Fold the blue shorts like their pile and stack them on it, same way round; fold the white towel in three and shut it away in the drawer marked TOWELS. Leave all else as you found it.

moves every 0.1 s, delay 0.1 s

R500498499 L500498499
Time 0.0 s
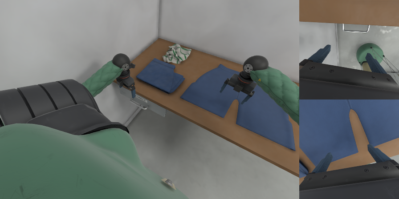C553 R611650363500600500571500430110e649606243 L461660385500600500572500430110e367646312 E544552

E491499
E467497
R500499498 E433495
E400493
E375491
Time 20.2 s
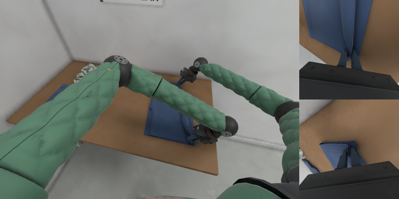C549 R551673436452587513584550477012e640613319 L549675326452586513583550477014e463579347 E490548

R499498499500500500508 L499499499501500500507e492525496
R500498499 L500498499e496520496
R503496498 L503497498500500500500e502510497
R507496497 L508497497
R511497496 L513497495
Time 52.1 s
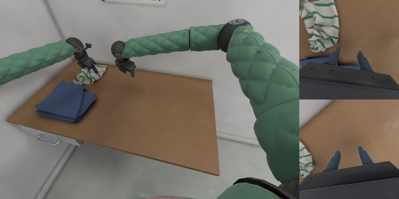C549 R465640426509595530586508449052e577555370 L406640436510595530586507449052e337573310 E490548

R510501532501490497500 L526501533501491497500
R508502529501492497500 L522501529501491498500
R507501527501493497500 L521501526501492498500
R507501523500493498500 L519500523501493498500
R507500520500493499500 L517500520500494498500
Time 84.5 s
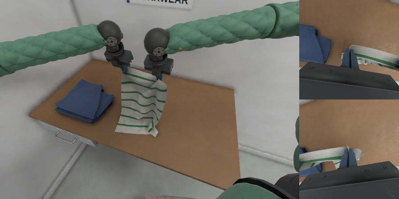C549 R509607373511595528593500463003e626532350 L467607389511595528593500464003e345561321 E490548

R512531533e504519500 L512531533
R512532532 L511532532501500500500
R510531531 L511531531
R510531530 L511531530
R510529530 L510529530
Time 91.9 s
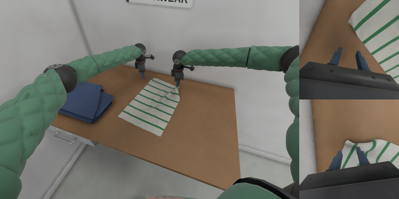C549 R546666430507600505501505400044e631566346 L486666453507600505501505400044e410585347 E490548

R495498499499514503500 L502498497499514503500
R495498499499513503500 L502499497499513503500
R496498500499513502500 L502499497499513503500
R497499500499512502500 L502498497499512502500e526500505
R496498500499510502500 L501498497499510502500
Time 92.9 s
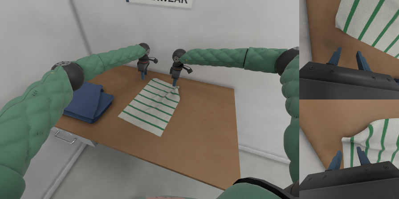C549 R543667430500600500465500406047e629569346 L488667451500600500465500406047e416583348 E490548

R499498499500501500500
hold
hold
hold
R500498498 L503498499500501500500
R502497497 L508499499500502500500
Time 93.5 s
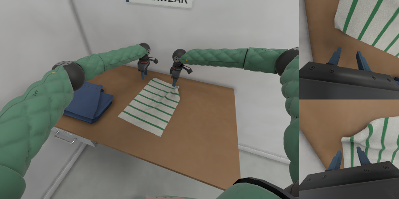C549 R543667431500600500464500407047e629569346 L488667451500600500463500407047e417583348 E490548

R504496497 L516500500500504500500
R506496497 L520501501500505500500
R508496496 L525502501500506500500
R508496495 L525504501500506500500
R508495495 L526504500500506499500
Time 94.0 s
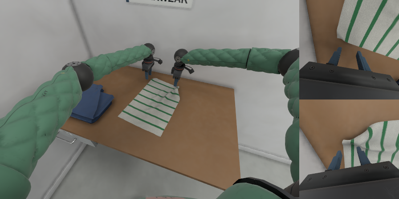C549 R546666429500600500464500407047e632569344 L498668452500600499455499410047e430584349 E490548

R508495496500500500497 L524504500501506499497
R508495496 L518504500501505500500
R506496496e497501502 L511505500500503500500
R504496496e496500503 L507506499
R502497497 L503508498
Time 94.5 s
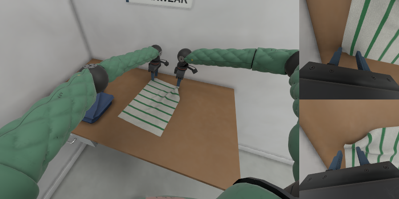C549 R550665428500600500464500407044e635568342 L508672453500600499448499414044e441586348 E490548

L500508498501500500500
R500498499 L499507498
L499506497
L499504496
L499501497
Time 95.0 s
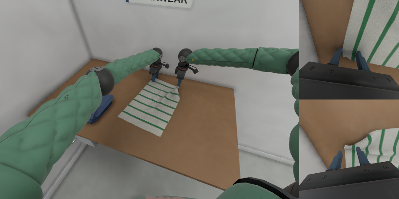C549 R550664427500600500464500407044e636567342 L509677454500600500448500414044e445589347 E490548

L499500497
hold
hold
hold
L498500497500500500491
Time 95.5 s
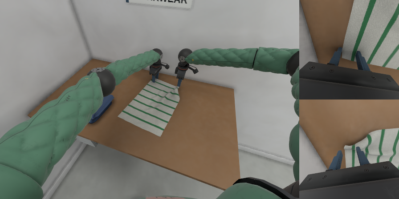C549 R550664428500600500464500407044e635567342 L509678454500600500448500415044e446589347 E490548

L498500496
hold
L498500496500500500503
L498500496500500500496
hold
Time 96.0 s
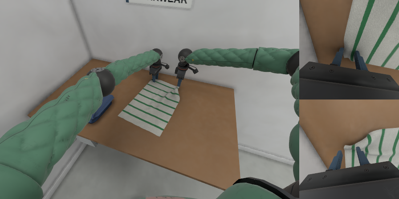C549 R550664428500600500464500407044e635567342 L509678454500600500448500415036e446590347 E490548

L497500495500500500490
L497500494500500500490
L496500493500500500490
L496500493
L496500493500500500495e516501500
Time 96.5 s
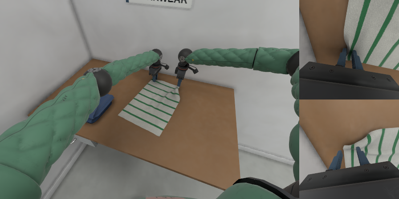C549 R550664428500600500464500407044e635567342 L508678453500600500448500415018e442590347 E490548

L497500494e516501499
L497500494500500500496
L497500494
L496501494
L496501494
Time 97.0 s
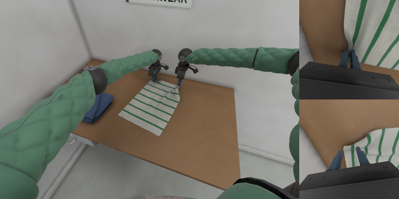C549 R550664427500600500464500407044e636567342 L507677450500600500448500415009e437588348 E490548

L497501494
L498501496
hold
hold
hold
L497499498
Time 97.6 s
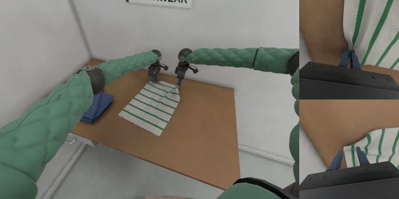C549 R550664428500600500464500407044e636567342 L506677450500600500448500415009e436588348 E490548

L496496499
L494494500
L493493500500500500495
L491494500501499500500
L490496500
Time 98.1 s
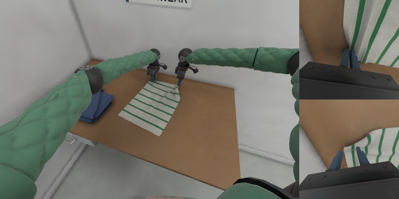C549 R550664427500600500464500407044e636567341 L503676450500600500448500414007e433587348 E490548

L488497501500498500500
L486498502500497500500
L484498502500496500500
L483498502500496500500
L482498502500495500500
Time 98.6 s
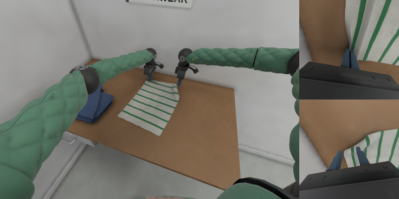C549 R551664427500600500464500407044e636567342 L496676452500600500453500412003e429588348 E490548

L482498502500495500500
L483498501500495500500
L484498501500495500500
L486498501500496500500
L489498501500497500500
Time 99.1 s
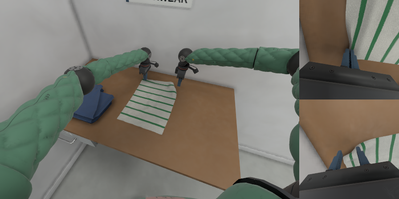C549 R551664427500600500464500407044e636567342 L489676454500600499461499408003e425588348 E490548

L492498500501497500500
L494498499
hold
hold
hold
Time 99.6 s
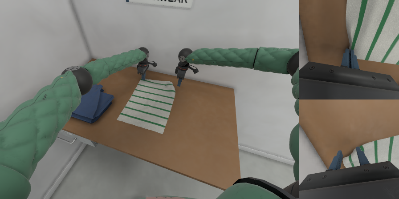C549 R551664427500600500464500407044e636567341 L486676455500600500463500407003e423588348 E490548

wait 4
R496499502
R492501506
R486503510
R482505513
R481507516
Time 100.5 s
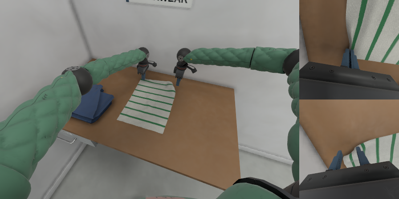C549 R547665431500600500464500407044e630569346 L486676455499600500463500407003e423588348 E490548

R481508515
R484508513
R488508510
R493509506
R496511503
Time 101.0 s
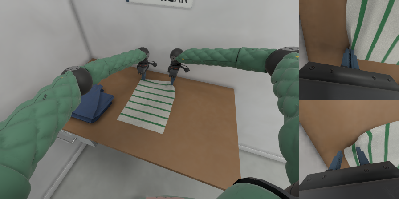C549 R539671438500600500464500407044e622572351 L486676455500600500463500407003e423588347 E490548

R497512501
R497510501
R499507500
R500505499
R500503499
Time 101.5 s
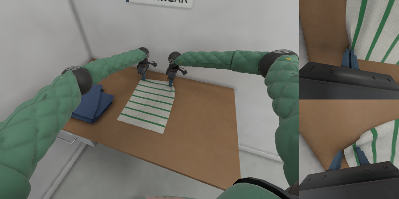C549 R539677439500600500464500407044e619575351 L486676455500600500463500407003e423588347 E490548

R499502499
hold
hold
R499502497501500500495
R499502496501500500489
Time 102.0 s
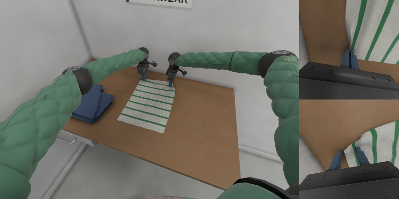C549 R538677440500600500464500407044e619576352 L486676455499600500463500407003e423588348 E490548

R498502495
R498502494500500499483
R498502494
R498502495500500500477
R499502495
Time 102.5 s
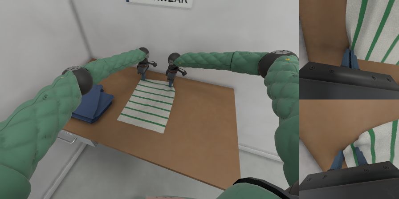C549 R538677438500600500464500407027e619575352 L486676455499600500463500407003e423588348 E490548

R500502495501500500490
R499502495501500500490e493503503
R499502495500500500494
R498502494
R498502494500500500494
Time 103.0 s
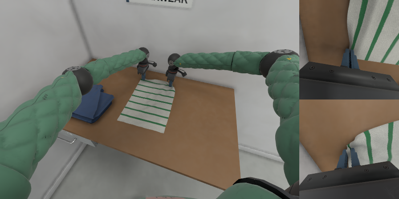C549 R537677437500600500464500407012e620575351 L486676455499600500463500407003e424588348 E490548

R498502494500500500494
R498502495500500500494
hold
R499502497
hold
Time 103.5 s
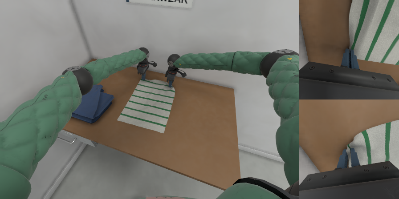C549 R537677435500600500463500407012e621575351 L486676455499600500463500407003e424588348 E490548

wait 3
R499497498 L500493498
R499491497 L500488497e515497502
R499485497 L499484496e512495503
R498481495 L498482495e509495502
R497479493 L497481493
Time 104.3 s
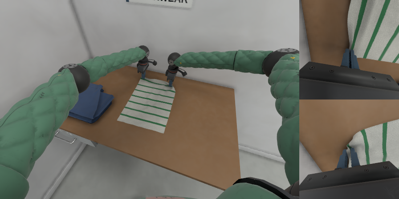C549 R536673434499600500464500407012e622572350 L486671454499600500463500407003e420585348 E490548

R497478491 L496481491
R496477488 L495480488
R494478486501500499500 L495479485500500499500
R492478481503500498500 L492479481502500498500
R491479478504500498500 L491481478504500498500
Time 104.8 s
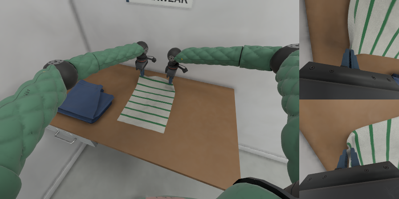C549 R534662428501600502463502407012e626567348 L483661448500600502463502407003e406580347 E490548

R491480474507500497500 L490483474507500497500e465496492
R490483472509500497500 L490485471509500496500e461497489
R488487469509500497500 L488488468509500496500e460501486
R488490468509500496500 L487492466509500496500e461504484
R488496467510500496500 L487497466510500496500e462506482
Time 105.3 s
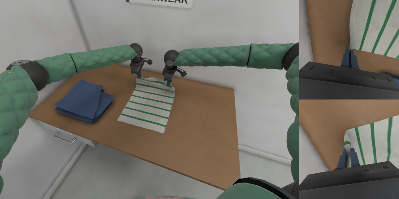C549 R529654414507598518464519409012e632563346 L478655433506598517464519409003e381577340 E490548

R487500466510500496500 L487501466510500496500e465509481
R488504468510500496500 L488504468509500496500e468511480
R489507470509500496500 L489507470509500496500e473512481
R489512472509500496500 L490511471510500496500
R490513475509500496500 L491513474509500496500
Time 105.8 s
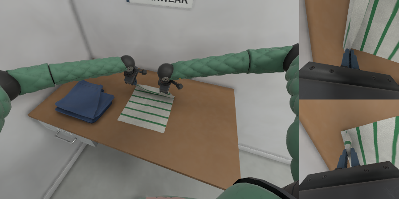C549 R523658398514593535466537414012e630565347 L472658417513593535466537414003e361581329 E490548

R492515478509500497500 L491515478509500496500
R493515482508500497500 L493516482508500497500
R495516486508500497500 L495516486508500497500
R496517489507500497500e486513507 L496516488507500497500
R497515492e488509506 L496514491
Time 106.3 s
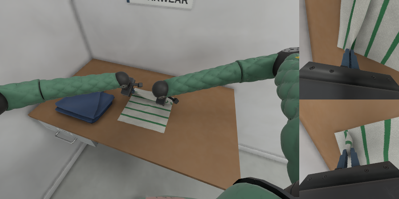C549 R520667390519586548468551420012e626572350 L469667409519586548469551420003e353590320 E490548

R497513494502500499500 L497513493502500499500
R498511496 L499510496
R499510496 L499510497
R500505497 L500505498
hold
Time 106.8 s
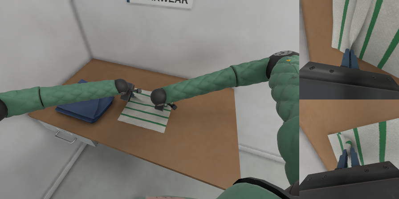C549 R519673388520585549469553421012e623575350 L468673407519585549469553421003e352593318 E490548

hold
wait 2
R499501499 L499501499
R499504498500500500510 L499503498500500500513
R499502498500500500505 L499502497
R499499498500500500511 L499499497501500500520
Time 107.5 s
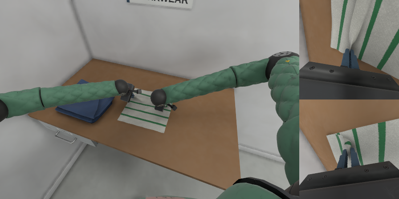C549 R519674388519585549469553421013e623576350 L468674407519585549469553421003e352594318 E490548

R499497496 L499497496
R498498494 L498497495
R497498492 L497498493
R496498491 L496499491
R495498488 L495499488e497498498
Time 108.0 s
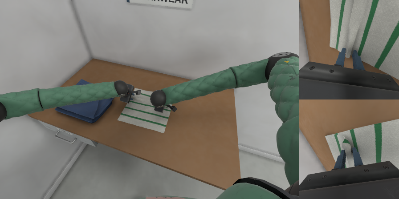C549 R518674386519585549469553421023e623577351 L467673405519585550469553421023e350594316 E490548

R495499486 L494498486
R494499485 L494498485
R494499484 L495499484
R494498484 L495499484
R495497485500500500504 L494498484499500500503
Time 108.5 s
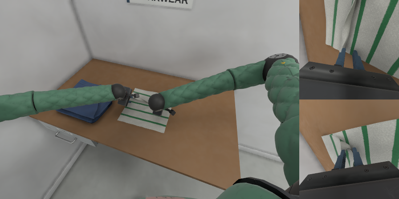C549 R515674378519585549469553421023e621579351 L465673398519585550469553421023e346594313 E490548

R495493486499500500500 L494494485498500501500
R494488485498500501506 L495488485497500501508
R494482485496500502500e499493502 L495482485495500502500
R495479484494500502504e501489502 L495479485494500503504
R495480485492500502500 L495481484493500503500
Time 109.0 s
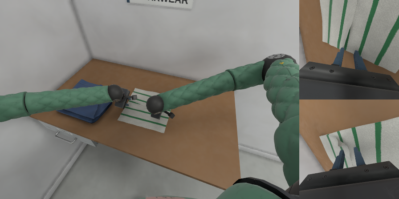C549 R512668371517587546468549419034e621577352 L461668391517588545468548418034e342589311 E490548

R495486485492500503500 L495487484492500503500
R496492485492500503500 L494492485492500503500
R496498485492499503503 L495497484492500502500
R497501484492499503500 L495500483492499503500
R499501482491499503500 L495501482491499503504
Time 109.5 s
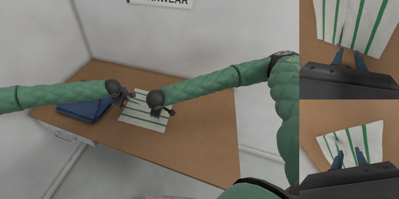C549 R510664364512594532466535412037e624576350 L459664382513594532466535412035e341584312 E490548

R500500481490499503500 L496500481490499503500
R501500481490499503503 L495500481489499504505
R502501481490499504500 L496501481490499504500e505495507
R502501482490499504500 L496501482490499503500
R502501483490499503500e507500496 L496500483490500503500
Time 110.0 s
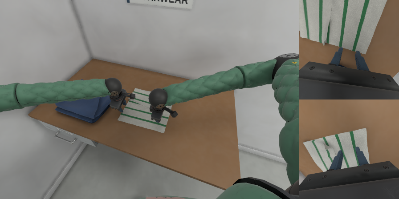C549 R510665354506599516466516407040e629577347 L456665373506599516466517407040e341581314 E490548

R502500485491499503503e504498497 L496500485491500503503
R502500486493500503500e505500496 L497500486493499503500
R502500488494500502500e505503496 L498500488494499503500
R501500491495500501500 L499500491495500502500
R501499495497500501500 L499499495497500501500
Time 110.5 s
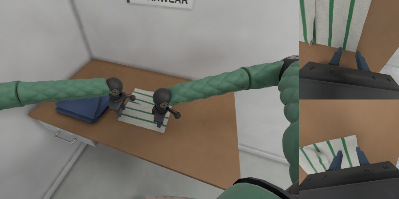C549 R511666347501600502467502406043e632577345 L454665366500600502467502406043e343580315 E490548

L499499497
hold
hold
hold
R501499505 L501499506
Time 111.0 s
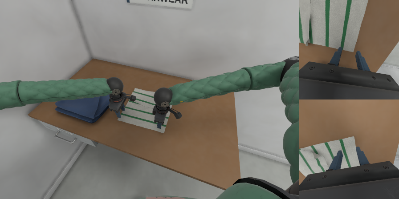C549 R511666347500600500467500406043e633577344 L454665366500600500467500406043e343580315 E490548

R503499512 L503499514
R506500524 L507499526
R509500533 L510500536
R511500542e502493500 L513501545
R512501546e499493502 L514501549
